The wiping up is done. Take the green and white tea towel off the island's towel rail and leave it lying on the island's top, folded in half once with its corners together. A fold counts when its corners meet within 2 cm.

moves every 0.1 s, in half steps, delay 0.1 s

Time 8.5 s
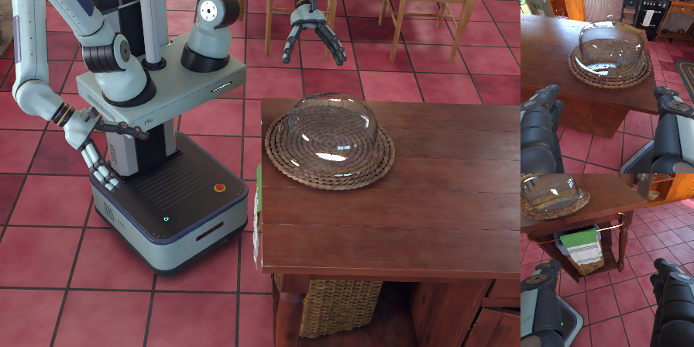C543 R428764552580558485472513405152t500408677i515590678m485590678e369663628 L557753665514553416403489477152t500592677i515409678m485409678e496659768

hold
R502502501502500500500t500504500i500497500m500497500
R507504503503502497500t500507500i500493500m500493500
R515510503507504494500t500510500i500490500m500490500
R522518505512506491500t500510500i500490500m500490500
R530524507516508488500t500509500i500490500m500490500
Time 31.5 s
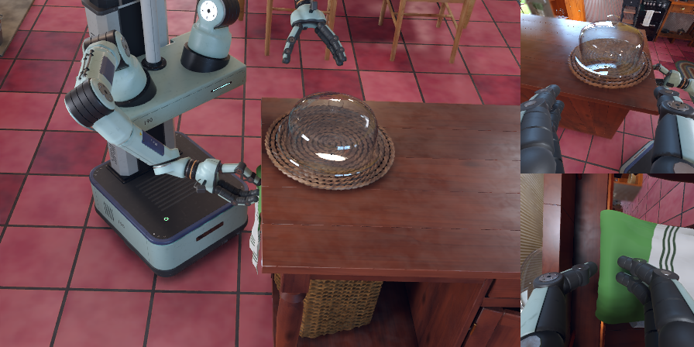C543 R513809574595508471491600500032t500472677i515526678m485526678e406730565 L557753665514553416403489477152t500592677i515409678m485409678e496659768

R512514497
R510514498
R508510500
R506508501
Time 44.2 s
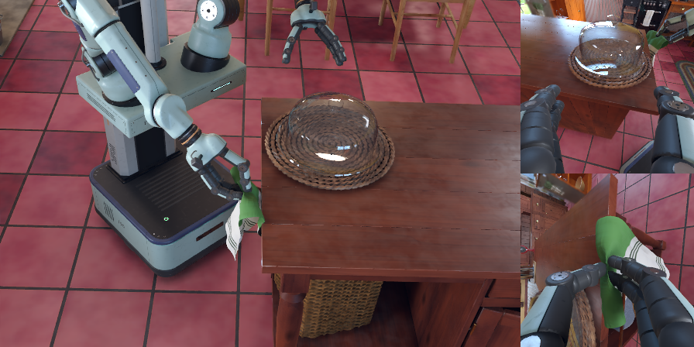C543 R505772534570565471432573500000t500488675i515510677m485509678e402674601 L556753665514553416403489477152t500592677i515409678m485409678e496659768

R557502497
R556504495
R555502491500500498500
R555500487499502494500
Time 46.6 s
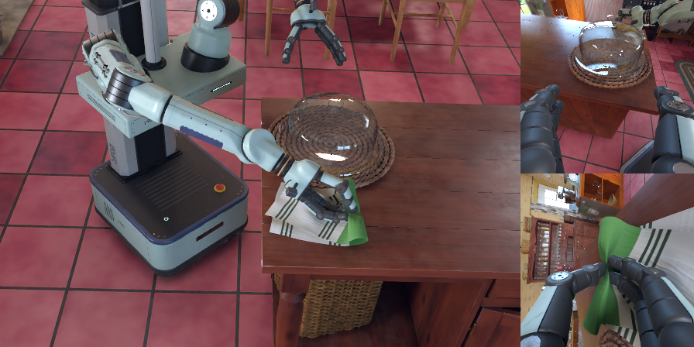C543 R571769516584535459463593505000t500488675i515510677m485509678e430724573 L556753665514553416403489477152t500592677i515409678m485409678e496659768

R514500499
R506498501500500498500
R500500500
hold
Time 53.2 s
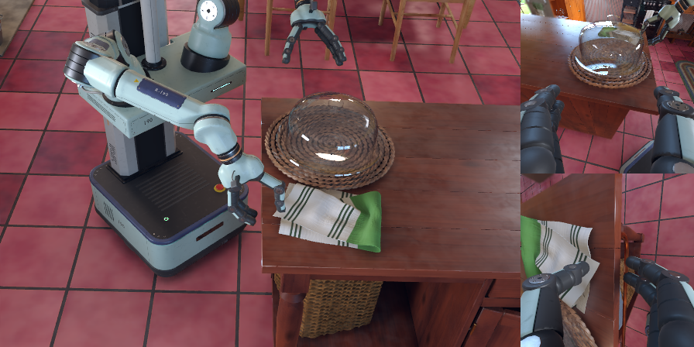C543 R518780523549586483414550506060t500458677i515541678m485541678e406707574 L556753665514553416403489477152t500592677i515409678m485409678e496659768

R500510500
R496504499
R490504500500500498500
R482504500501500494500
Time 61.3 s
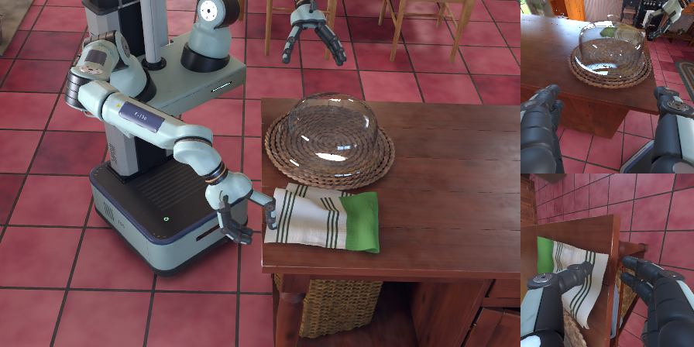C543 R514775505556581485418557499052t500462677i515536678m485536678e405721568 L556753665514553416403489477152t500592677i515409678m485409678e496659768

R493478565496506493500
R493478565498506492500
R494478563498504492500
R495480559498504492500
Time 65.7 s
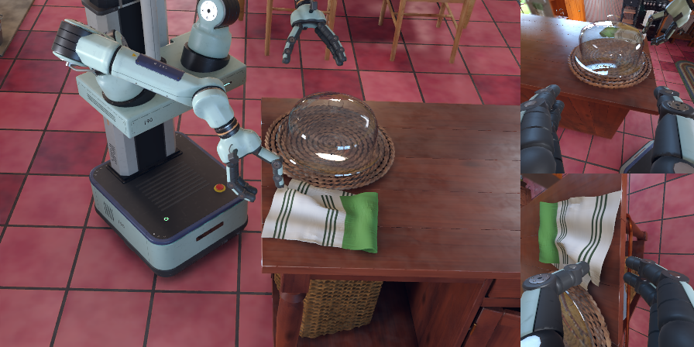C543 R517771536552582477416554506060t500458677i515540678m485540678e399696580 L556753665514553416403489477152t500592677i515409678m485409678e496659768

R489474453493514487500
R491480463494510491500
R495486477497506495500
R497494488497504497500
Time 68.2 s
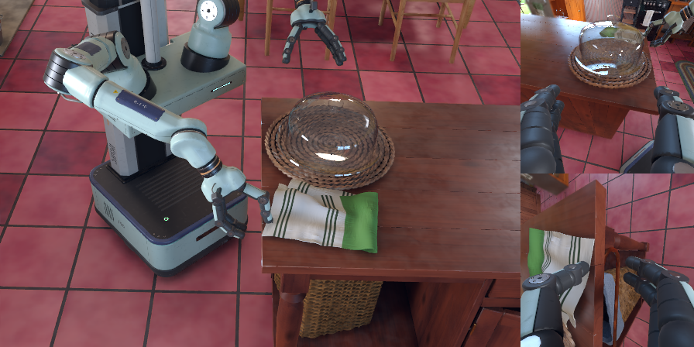C543 R511784516557579478420559503060t500458677i515540678m485540678e394711571 L556753665514553416403489477152t500592677i515409678m485409678e496659768

R516502509
R516500509
R516500509
R513502505
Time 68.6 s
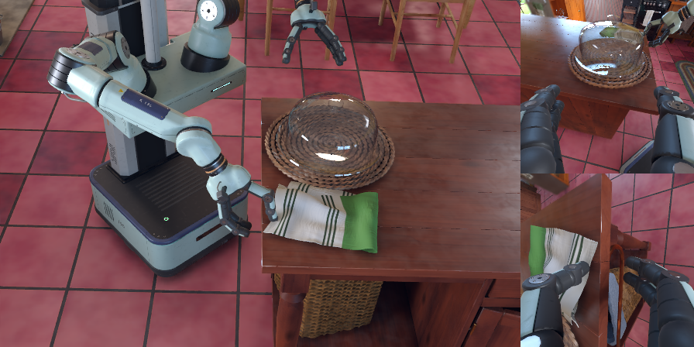C543 R514783518557579478420559503060t500458677i515540678m485540678e396711571 L556753665514553416403489477152t500592677i515409678m485409678e496659768

R507502504
hold
R502500501t500499500
Rt500499500
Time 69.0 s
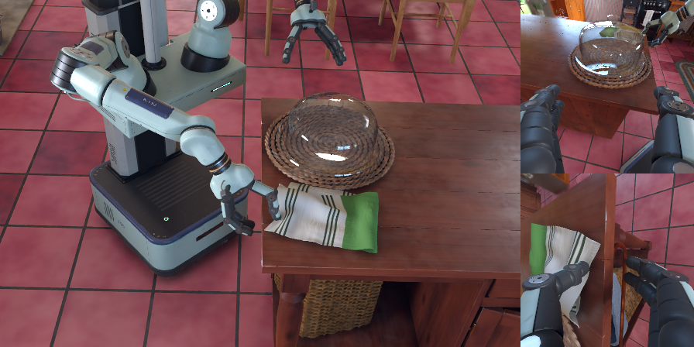C543 R516784518557579477420559503060t500458677i515540678m485540678e398711572 L556753665514553416403489477152t500592677i515409678m485409678e496659768

Rt500500499
Rt500501500
Rt500501500
hold
R498500499
R495500497
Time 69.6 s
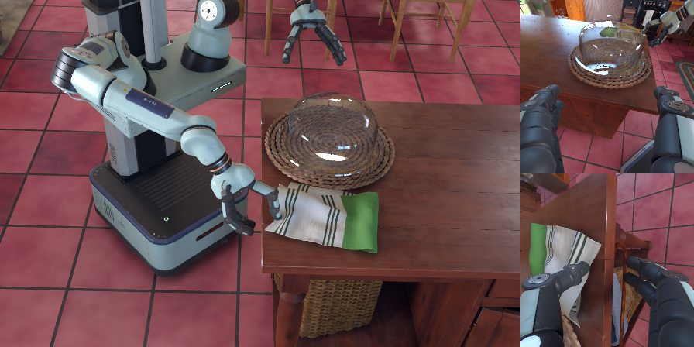C543 R516784519557579478419559503060t500458676i515540678m485540678e398711572 L556753665514553416403489477152t500592677i515409678m485409678e496659768

R488500494
R482500492
R479500490
R477502489
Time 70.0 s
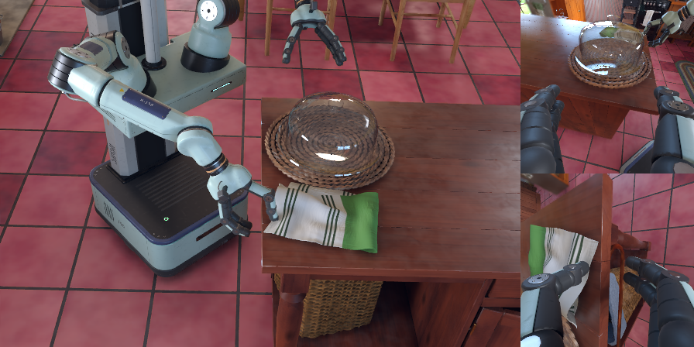C543 R514783517557579478419559503060t500458676i515540678m485540678e396711572 L556753665514553416403489477152t500592677i515409678m485409678e496659768

R477502489
R477500489
R481500490
R488500494t500502501
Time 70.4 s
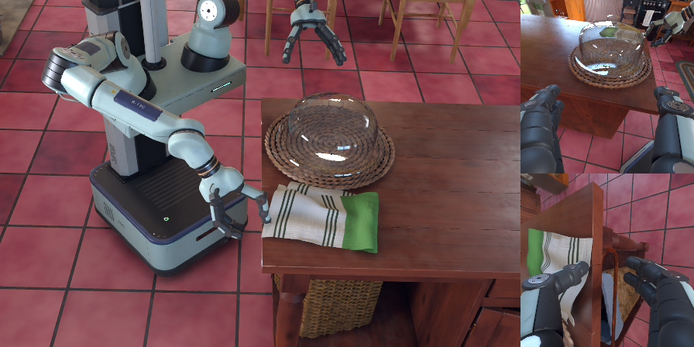C543 R509784515557579478420559503061t500457676i515540678m485540678e393711571 L556753665514553416403489477152t500592677i515409678m485409678e496659768

R493496497
R498492499
R500482498t500502500
R502472501500500502500t500501499i500499500m500499500
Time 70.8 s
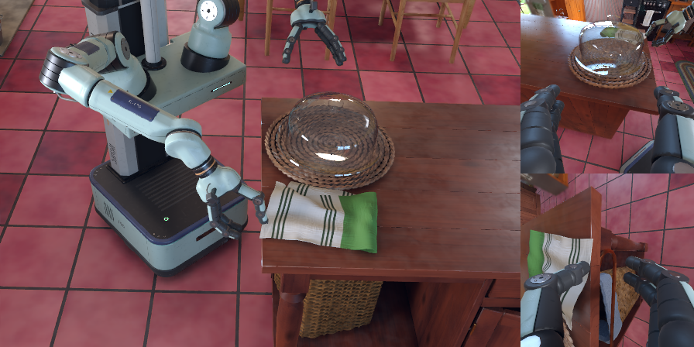C543 R508783515557579478419559503059t500459677i515540678m485540678e391711572 L556753665514553416403489477152t500592677i515409678m485409678e496659768

R514470509501500506500t500496499i500503500m500503500
R531476519504500509500t500492499i500506500m500506500
R547486526507500513500i500507500m500507500
R552492529508500515500
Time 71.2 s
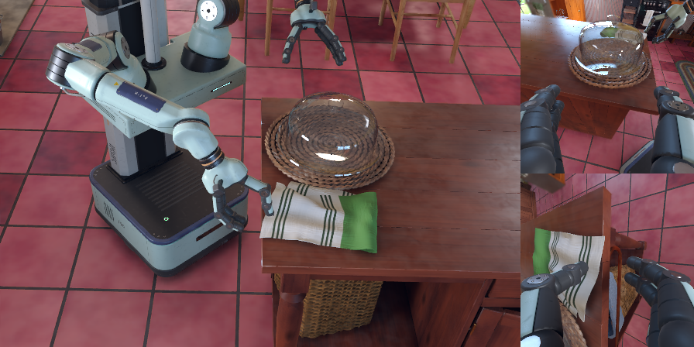C543 R512777517554582479417555504067t500454676i515544678m485544678e395708573 L556753665514553416403489477152t500592677i515409678m485409678e496659768

R547500526506500515500
R533510519505500511500
R519520512
R507526504500500502500
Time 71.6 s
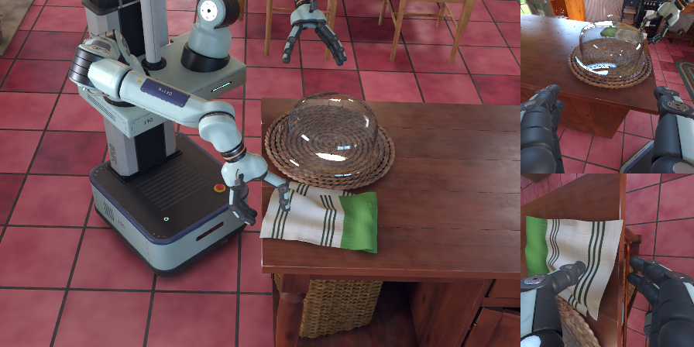C543 R520778522546587483412548506073t500452676i515547678m485547678e408709573 L557753665514553416403489477152t500592677i515409678m485409678e496659768

R500522500e501514494
R500516500
R498510499
R495504497
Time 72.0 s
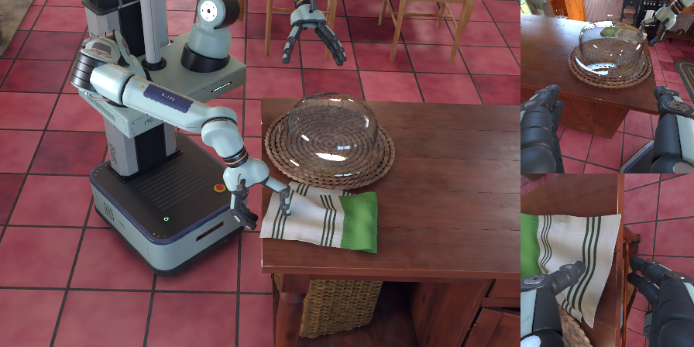C543 R521782522546587483412547506073t500452676i515547678m485547678e410711572 L556753665514553416403489477152t500592677i515409678m485409678e496659768

R492500494
R488500491
R485500487
R484500485t500501501
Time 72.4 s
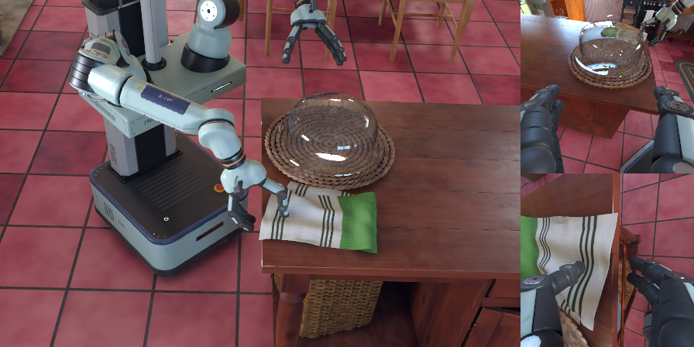C543 R519783521546587483412547506073t500451676i515547678m485547678e408712572 L557753665514553416403489477152t500592677i515409678m485409678e496659768

R484500485
R484500485
R482500486
R483500488
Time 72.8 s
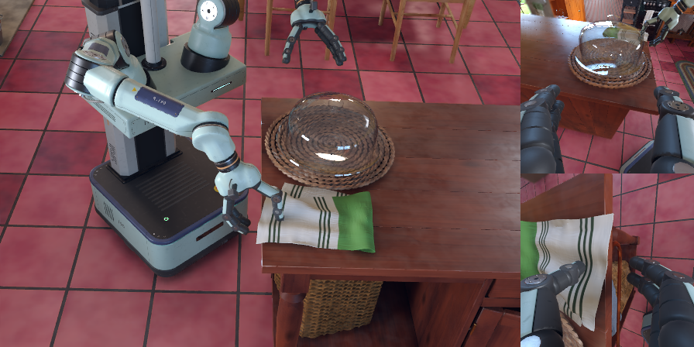C543 R515782518546587483412547506074t500451677i515547678m485547678e406712572 L556753665514553416403489477152t500592677i515409678m485409678e496659768

R485500487
R484502485
R487502489
R490500492t500502499
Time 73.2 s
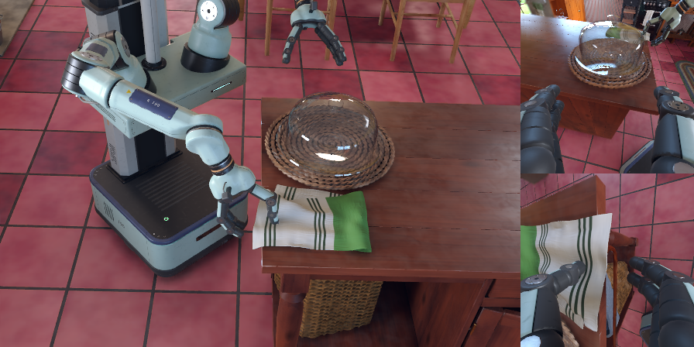C543 R512783515546587483412547506073t500451677i515547678m485547678e404713571 L556753665514553416403489477152t500592677i515409678m485409678e496659768

R495498495t500502499
R498494499
R500486500
R500474502t500499500
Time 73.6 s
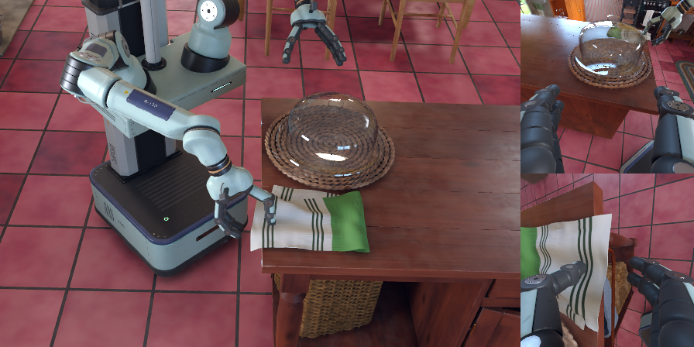C543 R511782514546587483412547506072t500453676i515547678m485547678e403713571 L556753665514553416403489477152t500592677i515409678m485409678e496659768

R499462504497502495500
R494452508493506487500
R488444511490510482500
R487440513488510476500
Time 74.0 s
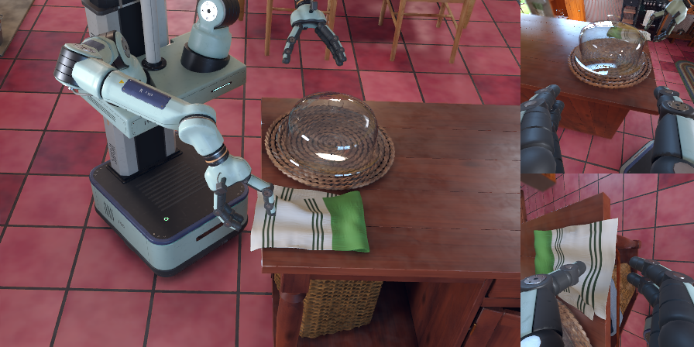C543 R510773515550584479415552507072t500452676i515547678m485547678e400708573 L556753665514553416403489477152t500592677i515409678m485409678e496659768

R490448511491508478500
R492464508492506483500
R497480505496504491500
R499492502
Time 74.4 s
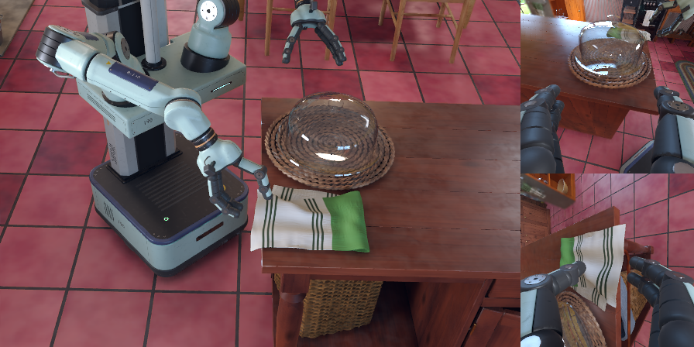C543 R508764517559575470423564508073t500452676i515547678m485547678e390699578 L556753665514553416403489477152t500592677i515409678m485409678e496659768

hold
hold
hold
R499504494500500498500t500502500i500498500m500498500 L493498497501506498500t500498500i500502500m500502500
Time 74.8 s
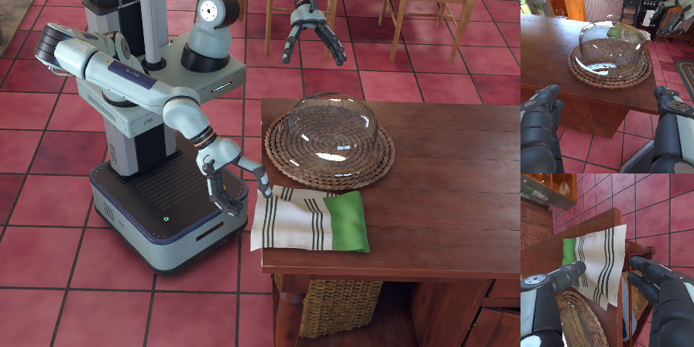C543 R508763517560574470424564508073t500452676i515547678m485547678e389698579 L556753665514553416403489477152t500592677i515409678m485409678e496659768

R495508489499498496500t500506500i500494500m500494500 L486496493503512493500t500494500i500506500m500506500
R491516479498496492500t500509500i500491500m500491500 L473492490503524487500t500491500i500509500m500509500
R488522474500496490500t500511500i500489500m500489500 L462490488506534480500t500490500i500510500m500510500
R487526470499496488500t500511500i500488500m500489500 L455492490507540478500t500490500i500510500m500510500
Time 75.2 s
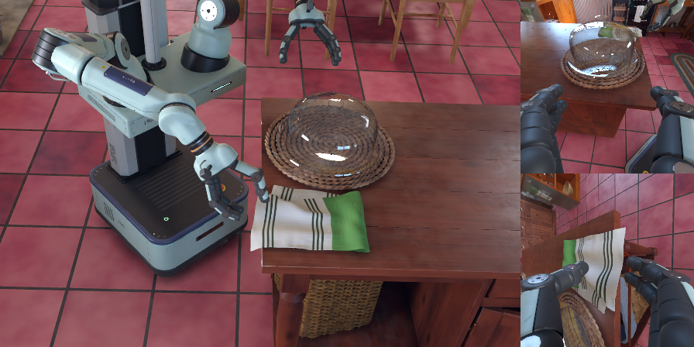C543 R507766514563572470426567506060t500458676i515541678m485541678e387701577 L552752664507554416401496489145t500584677i515417678m485417678e495659768

R487528470499496486500t500502500i500498500m500498500 L453494490509542477500t500491500i500510500m500510500
R486528468499496486500t500505499i500496499m500496499 L454496494510544479500t500493500i500511500m500511500
R486526468499494488500t500502500i500498500m500498500 L454498498512544479500t500495500i500511500m500511500
R488528468499494488500t500501500i500498500m500499500 L457502500512544479500t500494500i500511500m500511500
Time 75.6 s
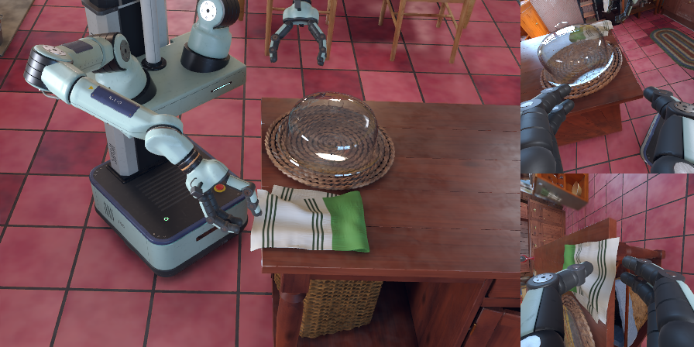C543 R505771508570566472432574504046t500466676i515534678m485534678e381710573 L542751663491559420403512519121t500574677i515430678m485430678e495659768

R491528469499496486500t500503500i500497500m500497500 L459502499512544479500t500493500i500511500m500511500
R498526472499496488500t500501500i500498500m500498500 L461502499512546479500t500493500i500511500m500511500
R507522476498496490500t500502500 L465502498512546481500t500492500i500511500m500511500
R514518482498498492500t500504499i500496499m500496499 L468502495512544481500t500492500i500511500m500511500
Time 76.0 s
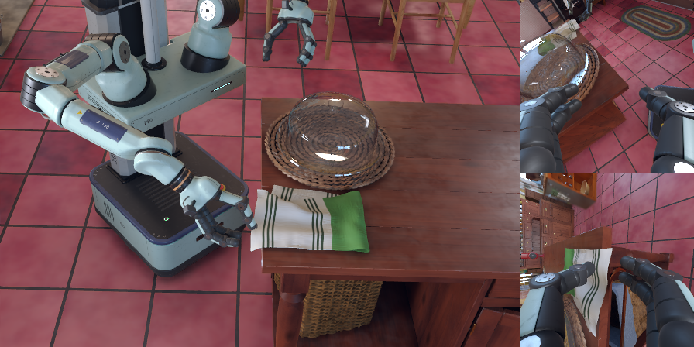C543 R504776502576559474439579501041t500468676i515531678m485531678e377723568 L533752663477568430417524550100t500566677i515443678m485443678e496659767

R519514485499500494500t500500501i500499500m500500501 L472502492512544481500t500491500i500512500m500512500
R522510489i500501500m500500501 L473500488512544479500t500491500i500512500m500512500
R522508491499500496500t500498501i500502501m500501501 L476498483513544478500t500491500i500512500m500512500
R518508496 L477498479513544478500t500491500i500512500m500512500
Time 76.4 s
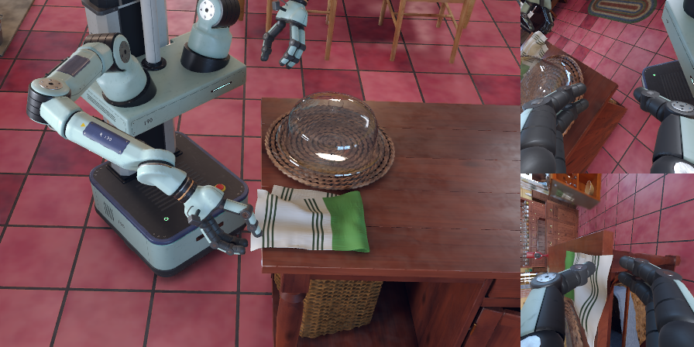C543 R508779499578556474442581500040t500468677i515530678m485531679e379730566 L527752661468578445442530576076t500556677i515457678m485457678e501659764

R511504495 L477496472512542479500t500491500i500512500m500512500
L478494466512542479500t500490500i500506500m500506500
L478494460511542477500t500489500i500506500m500506500
R500502500502500500500 L478492452511542475500t500488500
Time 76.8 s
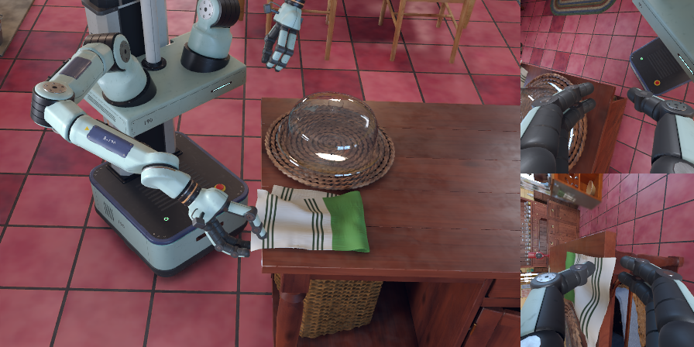C543 R510780498579555474443582499040t500468677i515531678m485531679e382732565 L522752656467587463473529592053t500544677i515468678m485468678e507659757

L475490446511542475500t500488500
L473490438511542475500t500497499i500503499m500503499
L472490433508540473500t500491497i500508498m500508498
L469490427506540472500t500497500i500501500m500501500
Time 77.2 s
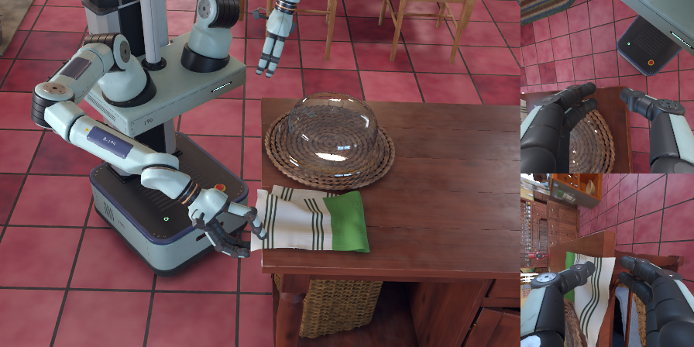C543 R510780498579555475443582500040t500468677i515531678m485531679e382733565 L517750644475595479507523597039t500534677i515472678m485472678e514660744

L464488424505540470500t500494499i500502499m500502499
L463490420505538468500t500500501i500496501m500496501
L460490415505538468500
L459492413505538468500
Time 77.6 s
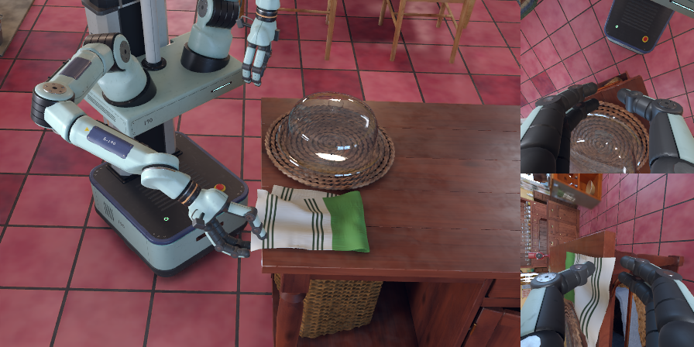C543 R510780498579555474443582500040t500468677i515531678m485531679e382733565 L510748628492599488538514591032t500529676i515474678m485474678e517662726

L457492411503538467500
L456494410500536465500
L458496407500536465500
L459500405502536465500
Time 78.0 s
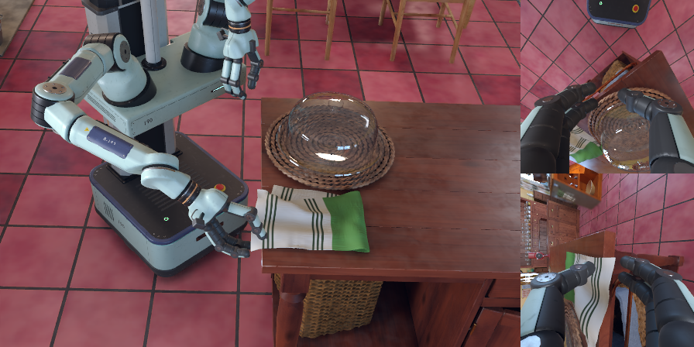C543 R510780498579555474443582500040t500468677i515531678m485531679e382733565 L502746610513599490563499578035t500530676i515472678m485472678e512665705

L461504404502536465500
L463508404502536465500
L467512403502536465500
L475518399502536465500
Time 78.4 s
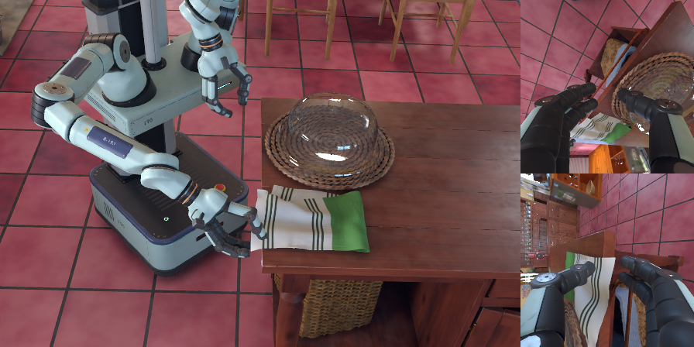C543 R510780498579555475443582500040t500468677i515531678m485531679e382733565 L495747589534593487578480559035t500530676i515472678m485472678e500671685

L480522398502536465500
L491528397504536462500
L499536398504534462500
L509544399506532464500
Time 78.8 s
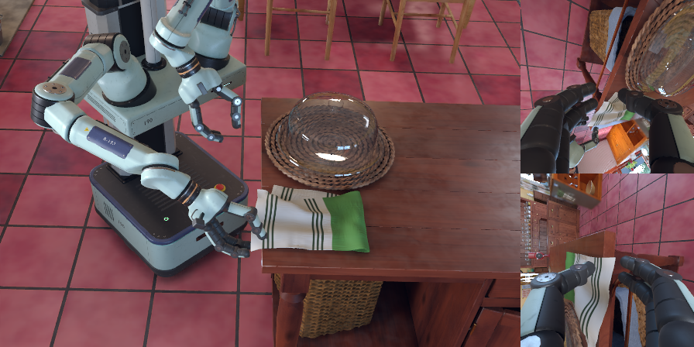C543 R510780498579555475443582500040t500468677i515531678m485531679e382733565 L491752568552583479583457537035t500530676i515472678m485472678e485682668

L519548403508532465500
L530554409510530465500
L538560415511528467500
L544564426511524469500
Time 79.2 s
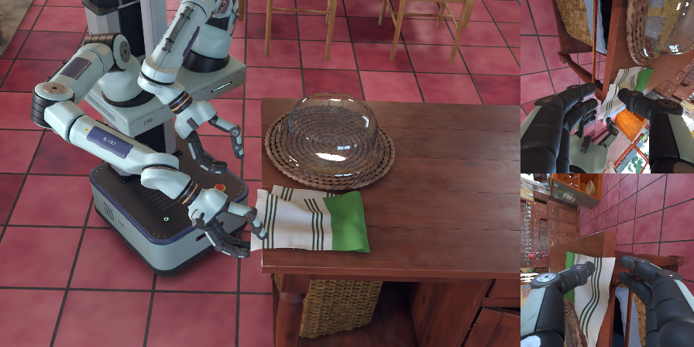C543 R510780498579555474443582500040t500468677i515531678m485531679e382733565 L495762548566570472575435516035t500530676i515472678m485472678e474699654

L547562438512520471500
L541548456509514477500
L531532472505510487500
R500498502 L518514488
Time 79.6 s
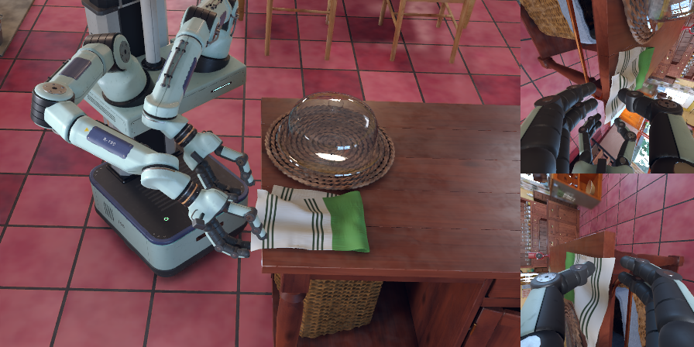C543 R510780498579555475443582500040t500468677i515531678m485531679e382733565 L503773536574559469563422501035t500530676i515472678m485472678e469718645

L510506498500502498500
hold
hold
hold
